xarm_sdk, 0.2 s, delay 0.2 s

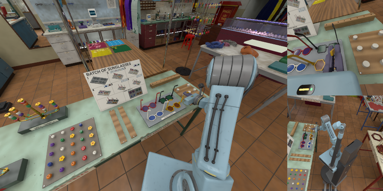R 566 39 133, 70 67 -24, 70 -72 1, 3. Base. Head 15 46. Camera 18 205 613, 67 18 -72, 26 -97 0
arm.set_servo_cartesian([565.9, 39.0, 133.0, 178.3, -76.1, 45.7])
arm.set_gripper_position(35)
base.move(0.0, 0.0, 0.0)
head.move(14.8, 45.9)

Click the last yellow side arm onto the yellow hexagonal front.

arm.set_servo_cartesian([572.6, 44.9, 131.8, 178.3, -76.1, 45.7])
arm.set_gripper_position(0)
head.move(14.6, 46.0)
